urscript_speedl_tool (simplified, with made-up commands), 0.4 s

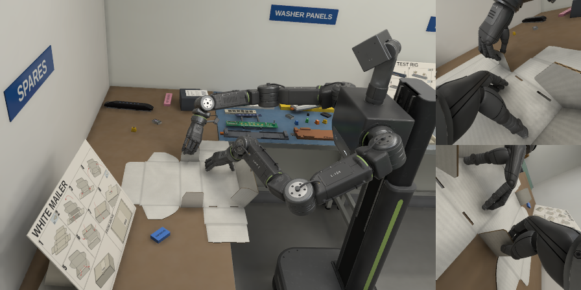R -43 859 1378, -37 93 -3, 9 0 -100, 0, tips 14 36 104, 18 47 104, 3 47 103, -10 64 102, -23 65 91. L 84 890 1327, 7 93 35, 98 0 -19, 81, tips 12 10 103, 18 -89 104, 3 -90 105, -10 -90 103, -23 -87 86. Base. Camera 1709, 4 51 86, 100 -8 0

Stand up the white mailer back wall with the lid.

right: speedl(in_tool([0.061, 0.002, -0.063, 0.00, -0.29, 0.00]), a=5)
right: rq_move(255)
right: set_thumb([-0.003, 0.012, -0.007])
right: set_index([0.000, 0.000, 0.000])
right: set_middle([0.000, -0.004, -0.004])
right: set_ring([0.000, 0.000, 0.000])
right: set_little([0.000, 0.000, 0.000])
left: speedl(in_tool([0.000, -0.001, 0.001, 0.00, 0.00, 0.00]), a=5)
left: rq_move(0)
left: set_thumb([0.000, 0.000, 0.000])
left: set_index([0.000, 0.000, 0.000])
left: set_middle([0.000, 0.000, 0.000])
left: set_ring([0.000, 0.000, 0.000])
left: set_little([0.000, 0.000, 0.000])
set_base([0.000, 0.000, 0.000])
